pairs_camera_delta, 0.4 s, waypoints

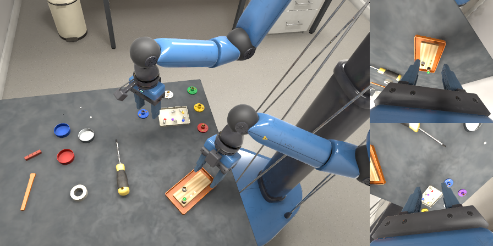R -115 -44 844, -8 58 81, -81 -51 28, 50. L 64 154 797, -35 73 59, 68 63 -37, 56. Camera 809, 8 -57 -81

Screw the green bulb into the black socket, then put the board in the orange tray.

R: position x=+0 y=+0 z=+0 rotation rx=+0.0 ry=+0.0 rz=-0.1 | L: position x=+4 y=+0 z=-25 rotation rx=-0.2 ry=+0.0 rz=-0.1
